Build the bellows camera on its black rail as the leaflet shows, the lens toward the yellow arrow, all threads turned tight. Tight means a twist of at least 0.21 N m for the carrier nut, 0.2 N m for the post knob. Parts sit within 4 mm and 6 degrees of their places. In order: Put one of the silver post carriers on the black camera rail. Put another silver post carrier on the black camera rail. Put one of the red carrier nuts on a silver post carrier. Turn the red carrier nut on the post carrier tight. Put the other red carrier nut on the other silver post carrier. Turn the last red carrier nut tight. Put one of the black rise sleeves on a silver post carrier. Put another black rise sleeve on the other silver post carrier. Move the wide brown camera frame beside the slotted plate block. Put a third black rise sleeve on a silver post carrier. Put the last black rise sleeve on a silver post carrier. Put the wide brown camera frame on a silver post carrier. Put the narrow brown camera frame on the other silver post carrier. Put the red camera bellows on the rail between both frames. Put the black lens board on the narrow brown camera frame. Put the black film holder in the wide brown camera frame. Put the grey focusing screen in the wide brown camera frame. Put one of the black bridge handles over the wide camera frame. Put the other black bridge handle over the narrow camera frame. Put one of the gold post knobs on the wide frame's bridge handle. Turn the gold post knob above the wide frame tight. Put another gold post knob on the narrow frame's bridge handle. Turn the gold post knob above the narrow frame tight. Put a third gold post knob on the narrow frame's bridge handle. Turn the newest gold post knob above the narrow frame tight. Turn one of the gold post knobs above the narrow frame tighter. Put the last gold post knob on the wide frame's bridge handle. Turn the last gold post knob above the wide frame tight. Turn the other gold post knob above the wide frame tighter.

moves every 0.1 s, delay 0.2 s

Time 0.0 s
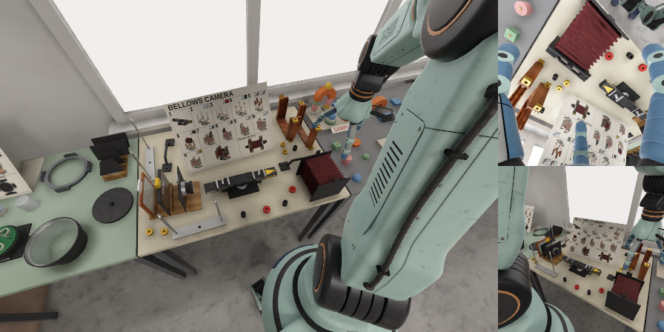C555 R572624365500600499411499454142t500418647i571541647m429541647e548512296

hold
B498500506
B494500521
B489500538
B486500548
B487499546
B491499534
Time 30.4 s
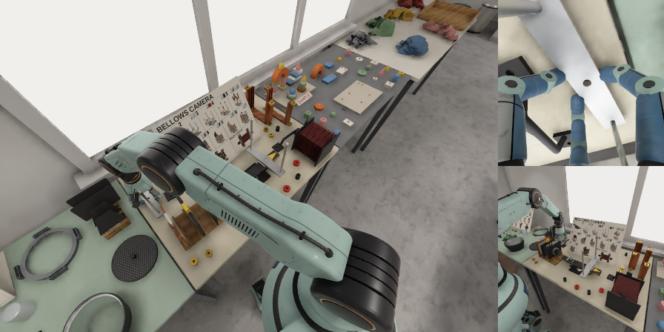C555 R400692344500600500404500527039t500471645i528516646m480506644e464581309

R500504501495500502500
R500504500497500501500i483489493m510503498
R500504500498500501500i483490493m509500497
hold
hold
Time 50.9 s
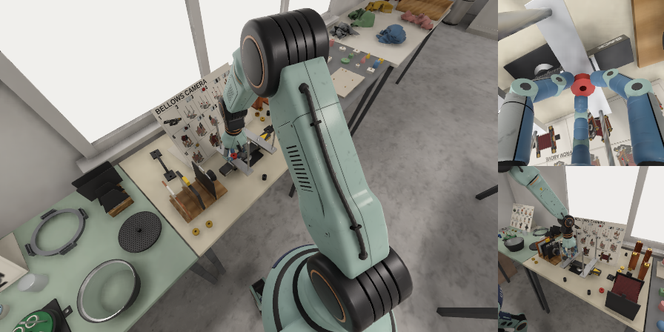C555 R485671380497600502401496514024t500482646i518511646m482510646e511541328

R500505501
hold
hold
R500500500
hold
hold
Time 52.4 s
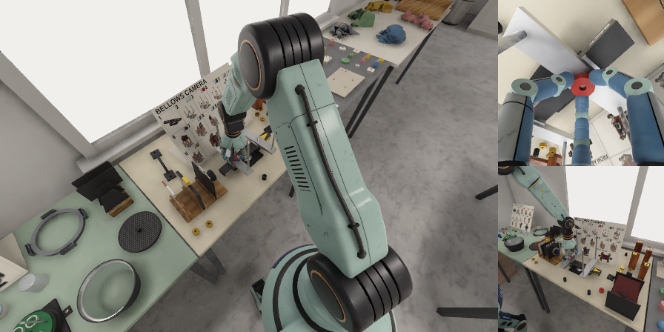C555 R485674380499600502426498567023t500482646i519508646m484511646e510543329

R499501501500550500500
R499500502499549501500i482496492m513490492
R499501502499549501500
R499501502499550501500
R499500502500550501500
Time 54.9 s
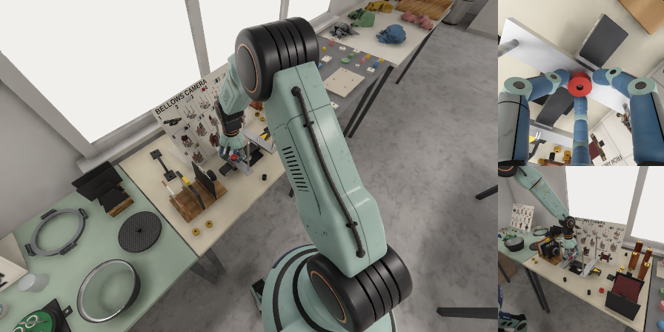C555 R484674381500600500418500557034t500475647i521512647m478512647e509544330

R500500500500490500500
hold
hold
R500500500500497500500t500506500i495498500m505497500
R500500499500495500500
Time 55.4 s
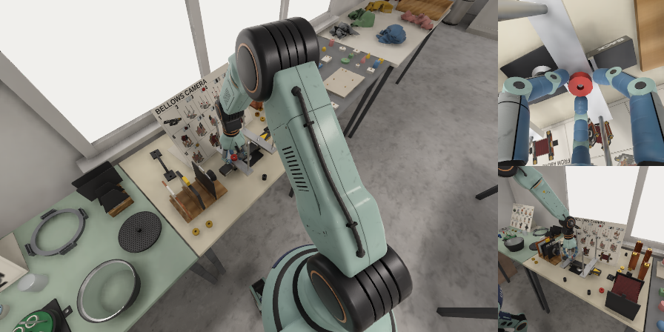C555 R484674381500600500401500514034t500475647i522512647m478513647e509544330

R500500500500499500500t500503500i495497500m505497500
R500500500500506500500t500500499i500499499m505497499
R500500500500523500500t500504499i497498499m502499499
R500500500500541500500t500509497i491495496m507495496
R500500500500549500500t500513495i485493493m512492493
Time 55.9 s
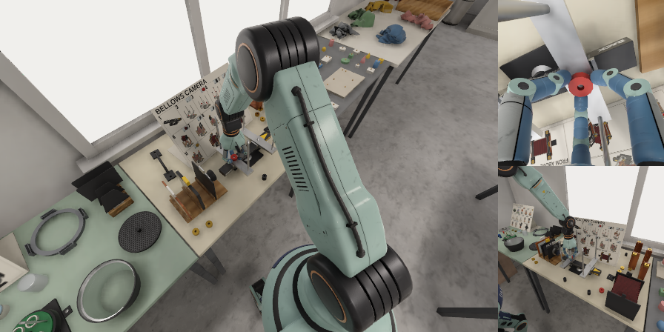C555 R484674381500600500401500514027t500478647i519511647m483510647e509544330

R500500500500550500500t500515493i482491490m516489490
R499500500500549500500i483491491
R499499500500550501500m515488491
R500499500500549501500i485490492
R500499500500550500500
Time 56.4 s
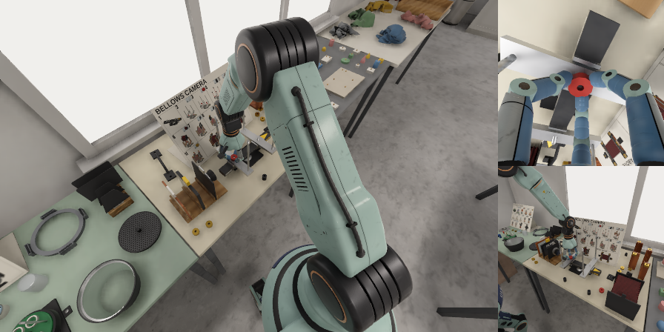C555 R484674381501600500446500584023t500480647i516510646m484510646e509544330

R499499500500550500500
R499499500500550501500
R499499500500550501500
R499499500500546500500
R499499500500529500500
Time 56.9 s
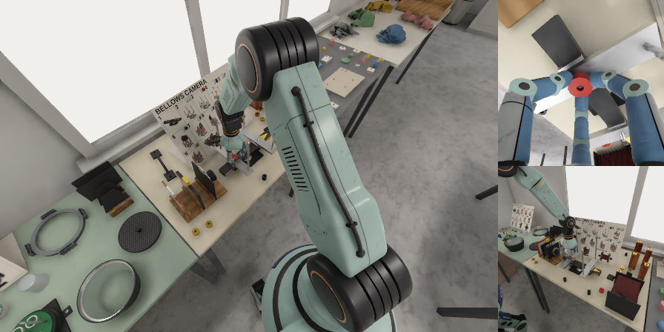C555 R484674381500600500537500593023t500480647i516510646m484510646e509544330

hold
hold
hold
R499499500501504500500t500507497i492495496m508493496
Rt500499500i499500500m501500500
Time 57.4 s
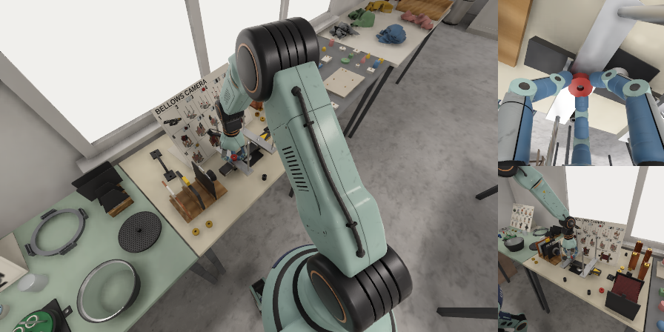C555 R484674381500600499573500568023t500480647i516510646m484510646e509544330

R499499500500484500500t500498500i502501500m498501500
R499500500500461500500t500496500i503502500m497502500
R499500500500450500500t500496500i504501500m497502500
R500500500500449500500
R500500500500449500500t500499500m499501499
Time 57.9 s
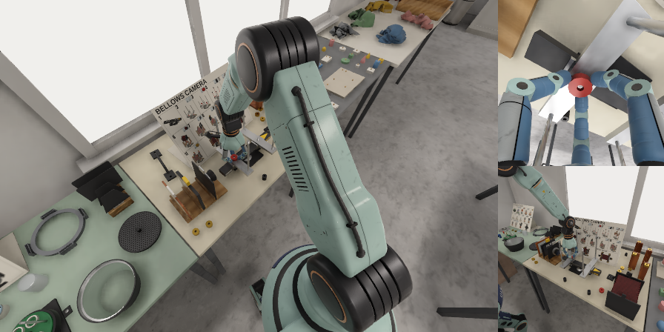C555 R484674381500600500555500584028t500477647i518512647m481512647e509544330

R500500500500450499500
R500500500500450499500m499500500
R500500500500449500500
R500500500500449500500
R500500500500449500500
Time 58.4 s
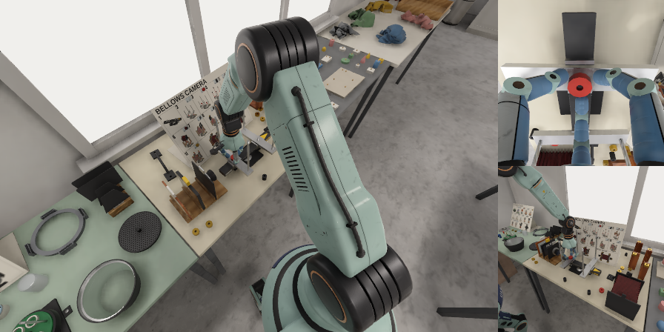C555 R484674381500600500462500593034t500475647i521513647m479513646e509544330

R500500500500449499500i501500500
R500500500500452499500m500499500
R500500500500471500500
R500500500500490500500
hold
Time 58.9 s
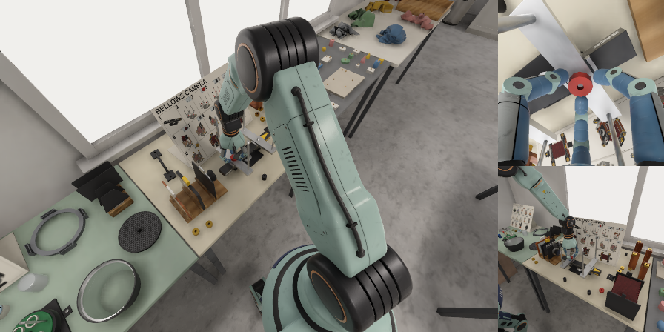C555 R484674381500600500403500523035t500475647i521513647m478513647e509544330

hold
R500500500500498500500t500506500i495497500m505497500
R500500500500495500500
R500500500500498500500t500506500i495497500m505497500
R500500500500506500500t500500499i495497500m505497500
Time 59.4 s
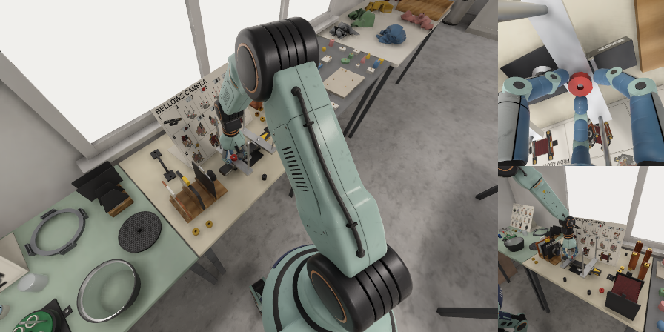C555 R484674381500600500401500513032t500476647i521513647m479512647e509544330

R500500500500524500500t500505498i495497498m505497498
R500501500500541500500t500510496i489493494m511493494
R500501500500548501500t500515493i484491490m516490490
R500500500500549501500t500515493i484491490m516489490
R500500500500550500500i485491491m515489491
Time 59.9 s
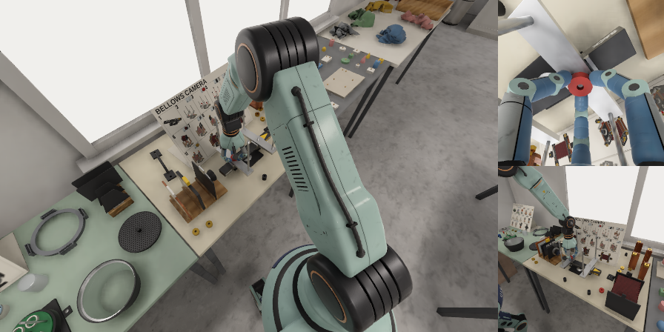C555 R484674381500600500410501543024t500479647i517510647m484510647e509544330

R500499500500550500500t500514494
R499499500500549501500
R499500500500549501500
R499499500500550500500
R499499500500550500500
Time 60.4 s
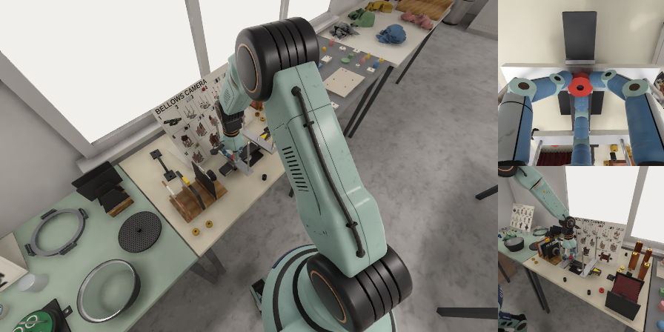C555 R484674381500600500480500598023t500480647i516510646m484510647e509544330

R499499500500550501500
R499499500500546501500
R499499500500529500500i486490492m515488491
hold
hold
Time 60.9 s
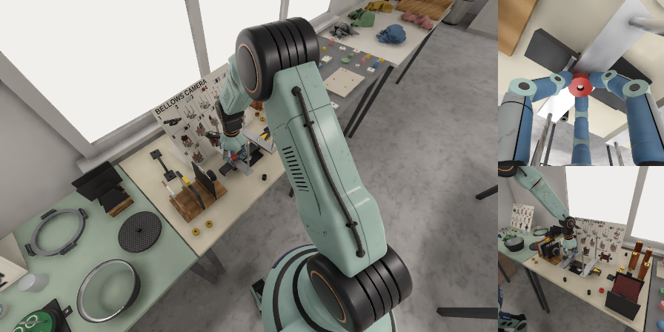C555 R484674380500600499570500571023t500480646i516511646m484510647e509544330

hold
R499499500501504500500t500507497i493494496m508493496
Rt500501500i499500500m501500500
R499500500500484500500t500498500i502501500m498501500
R499500500500461500500t500496500i503502500m497502500
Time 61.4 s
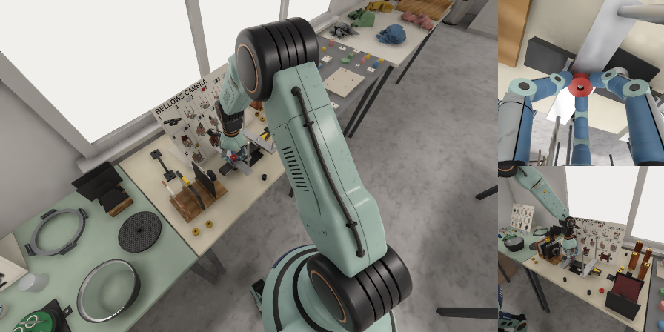C555 R484674380500600500575500566023t500480646i516511646m483510647e509544330

R500500500500450500500t500496499i503501499m497501499
R500500500500449500500t500498500
R500500500500449500500t500499500i502500500m498501500
R500500500500449500500
R500500500500449500500i502500500m499500500
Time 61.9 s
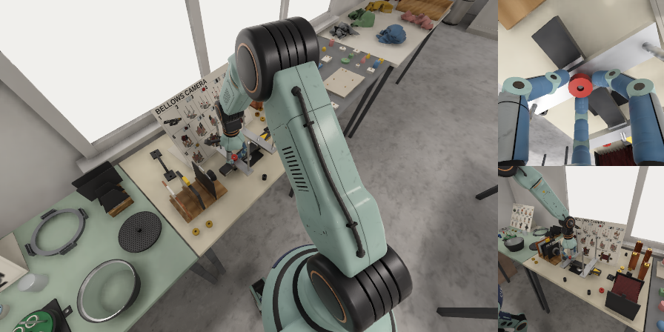C555 R484674381500600500510500600032t500476646i519513646m479512646e509544330

R500500500500449499500
R500500500500449499500i501500500
R500500500500449500500
R500500500500450500500
R500500500500453500500
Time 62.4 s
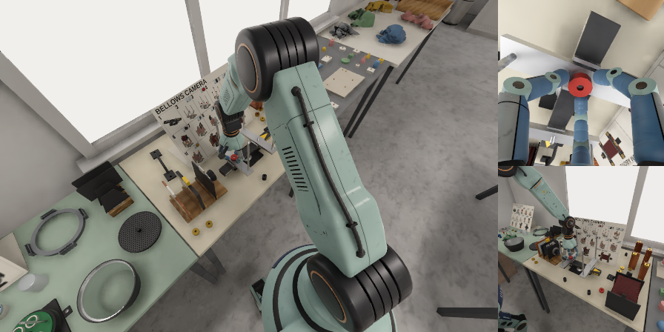C555 R484674381500600500423500564034t500475646i521513646m478513647e509544330

R500500500500470500500
hold
hold
hold
R500500500500497500500t500505500i497498500m504498500
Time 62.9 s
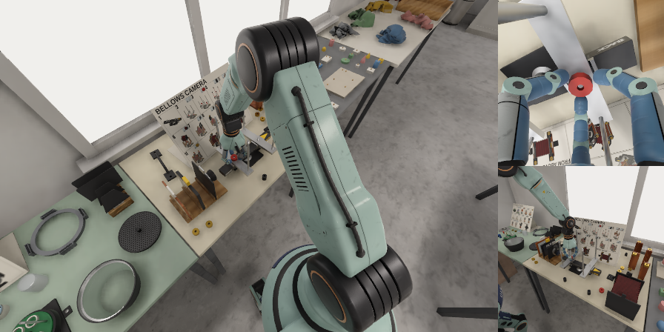C555 R484674381500600500401500514034t500475646i521513646m478513647e509544330

R500500500500495500500
R500500500500498500500t500505500i496498500m504498500
R500500500500506500500t500499500i496498500m504497500
R499500500500524500500t500499500i496498500m500499500
R499500500500540500500t500505498i497498498m504497498
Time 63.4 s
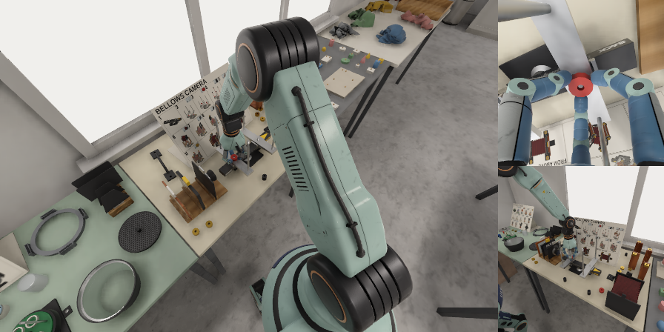C555 R484674381500600500401500512027t500479647i518511646m481511647e509544330

R500500500500548500500t500511496i492495496m510494495
R500500501500550500500t500516493i486493492m515491492
R500499501500549500500i484493492m515490492
R500499501500550501500m514490492
R500499501500550501500
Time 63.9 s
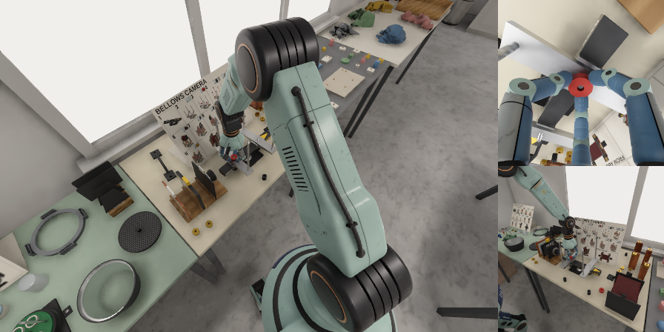C555 R484674381500600500439501579023t500480646i518508646m484510646e509544330

R500499500500549500500
R500499500500549500500m514489492
R500499501500550500500
R500499500500550501500
R500499500500546501500
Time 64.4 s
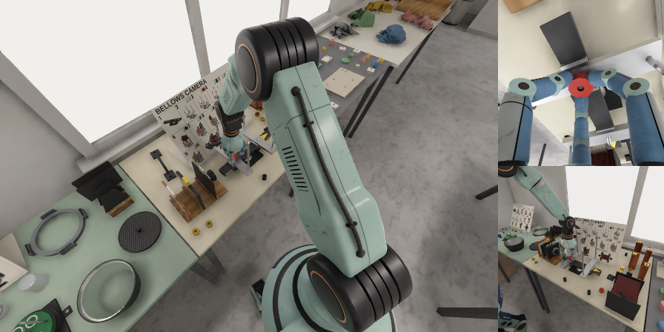C555 R484674380500600500518500598023t500480646i517508646m483510646e509544330

R500499500500529500500
hold
Rt500512495i487496494m512490493
Rt500510496i490498495m509492494
hold
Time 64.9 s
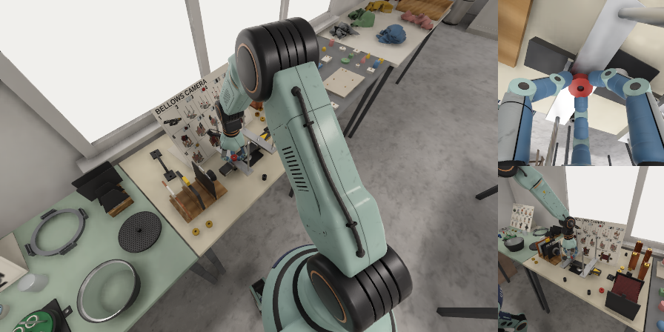C555 R484674381500600500573500568023t500480646i517509646m483510646e509544330

hold
R500498500
hold
hold
R500498500500505500500t500507497i492497497m508493496
Rt500502499i497499499m503498499
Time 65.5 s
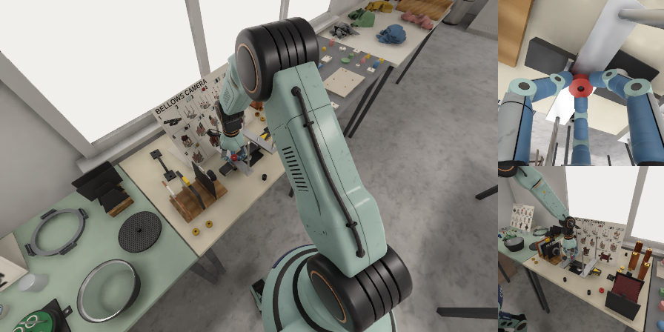C555 R484674380500600500573500569024t500480646i517510646m482510646e509544330

R500499500500484500500t500499500i501501500m499500500
R500499500501461500500t500497500i503502500m497501500
R501499500501451500500t500497500
R501500500500450500500
R500501500500449499500i501500500
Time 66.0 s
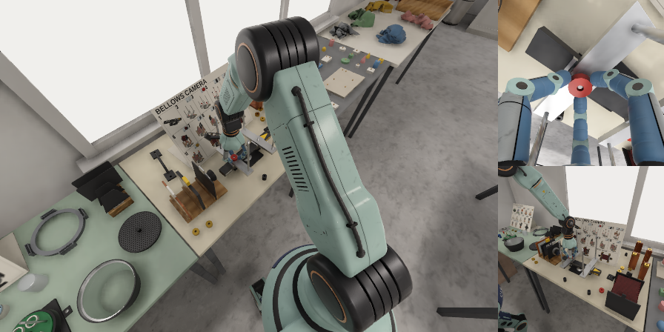C555 R484674381500600500546500589029t500477647i518511646m479511647e509544330

R500500500500449499500t500499500i501500500m500501500
R500500500500450499500t500499500
R500500500500450500500i501501501
R500500500500449500500
R500500500500449499500i501500500m499500500
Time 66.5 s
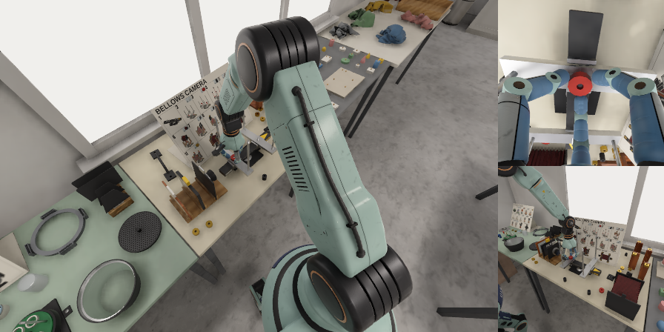C555 R484674381500600500454500589032t500476647i520512646m479512647e509544330

R500500500500449499500i501500500
R500500500500452500500
R500500500500471500500
R500500500500490500500
hold
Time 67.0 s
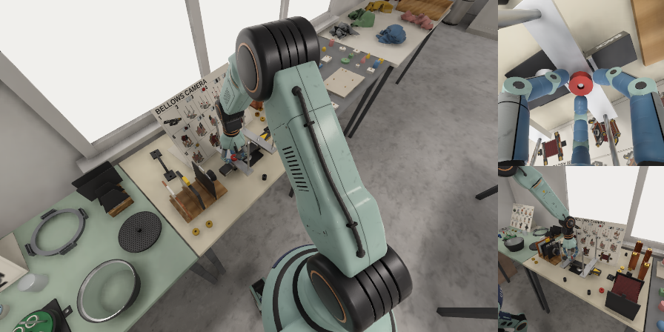C555 R484674381500600500402500518034t500475647i521512646m478512647e509544330

R500500500500500500500
Rt500505500i496498500m504498500
R500500500500497500500
R500500500500495500500t500505500i496498500m504498500
R500500500500498500500t500500499i500499500m505498500
R500501500500506500500m504498500
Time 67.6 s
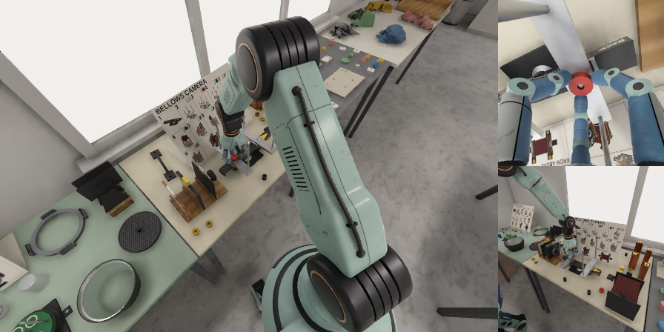C555 R484674381500600500401500511027t500479647i519512647m482510647e509544330

R500501500500524500500t500503499i498498499m501499499
R500500500500540500500t500508497i491495496m506496496
R500500500500548500500t500512496i486493493m511492493
R500500500500550500500t500514494i483491491m516489491
R499499500500550501500i484491492m515489491
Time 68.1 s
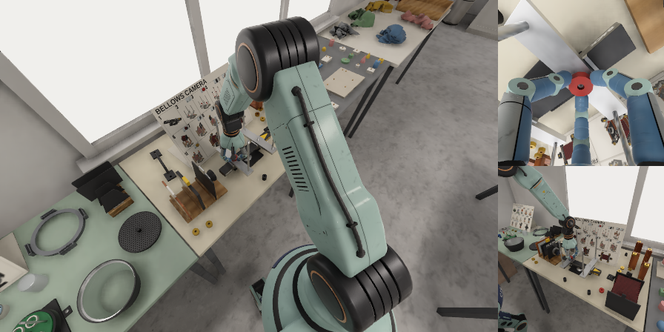C555 R484674381500600500414500550024t500480646i518510646m484511646e509544330

R499499500500549501500
R500499500500549501500
R499499500500550500500
R499499500500550500500
R499499500500549501500
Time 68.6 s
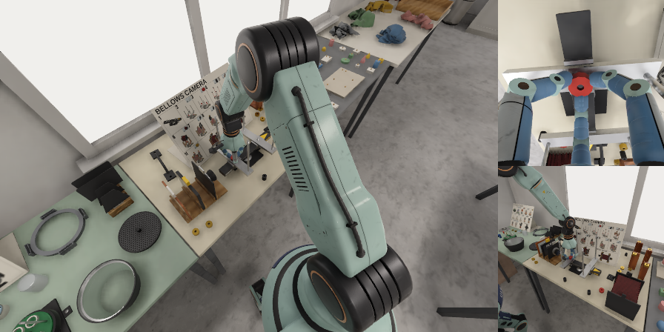C555 R484674381500600500500500600023t500480646i516510646m484510646e509544330

R499499500500549501500
R499499500500546500500
R499499500500529500500i487491493m515488491
hold
hold
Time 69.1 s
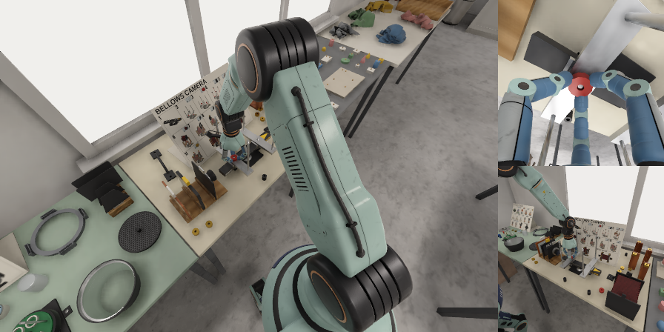C555 R484674380500600500570500571023t500480646i516511646m484510646e509544330

hold
R499499500500504500500t500507497i493495496m508494496
Rt500499500i499500500m501500500
R499499500501484500500t500498500i502501500m498501500
R499500500501461500500t500496500i503502500m497501500
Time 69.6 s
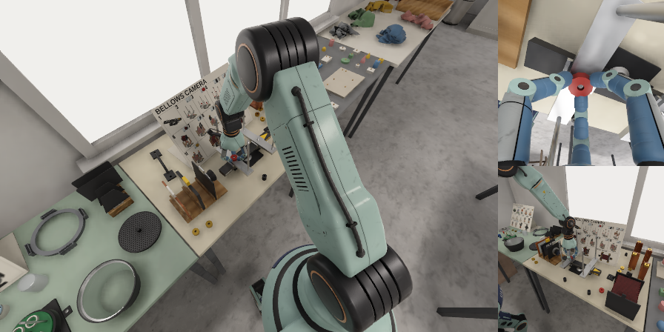C555 R484674380500600499576500565024t500480646i516511646m483510646e509544330

R500500500500451500500
R500500500500449500500
R500500500500449500500i501500500
R500500500500449499500
R500500500500449499500i501500500m499501500
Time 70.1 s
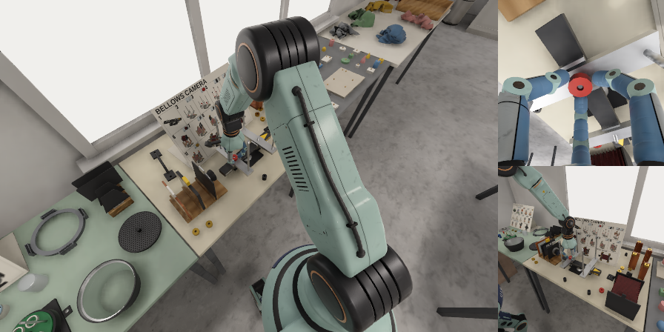C555 R484674381500600500509500600031t500476646i519513646m480512647e509544330

R500500500500450500500i501500500
R500500500500449500500i502500500
R500500500500449499500t500499500
R500500500500449499500m499500500
R500500500500453500500
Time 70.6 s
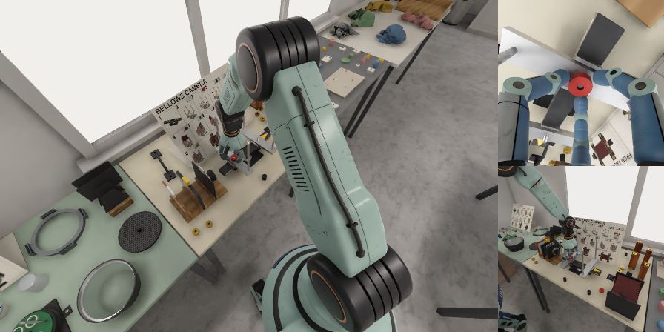C555 R484674381500600500424500564033t500476646i521513646m479512647e509544330

R500500500500471500500
R500500500500490500500
hold
hold
hold
